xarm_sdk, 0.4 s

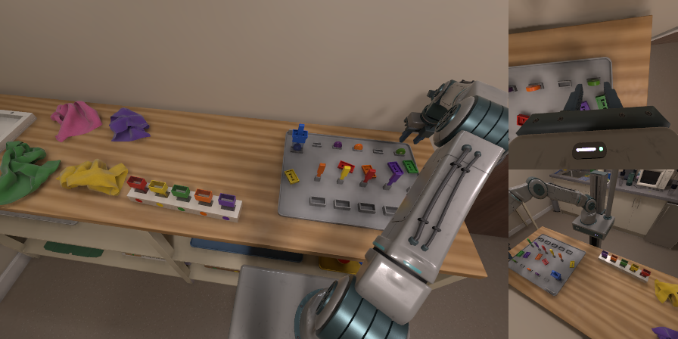R 698 -314 946, 19 0 -98, -2 -100 -1, 39. Base. Camera -2 160 1574, 60 9 -79, 15 -99 0
arm.set_servo_cartesian([698.5, -313.5, 945.7, -179.7, -11.0, -1.1])
arm.set_gripper_position(303)
base.move(0.0, 0.0, 0.0)

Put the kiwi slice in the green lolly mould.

arm.set_servo_cartesian([698.7, -313.4, 928.5, -180.0, -11.3, -1.1])
base.move(0.2, 0.0, 0.0)
